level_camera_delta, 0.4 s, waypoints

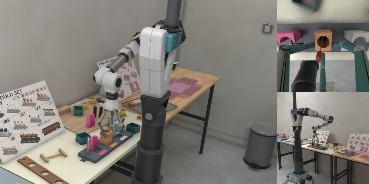R -71 834 1563, 3 100 -1, 87 -2 50, 36, tips 0 -28 199, 26 16 199, -14 8 196. Base. Camera 1705, 3 35 94, 100 -9 0

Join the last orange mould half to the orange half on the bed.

R500495500500500500503t500498500i501501500m499501500 B500500500
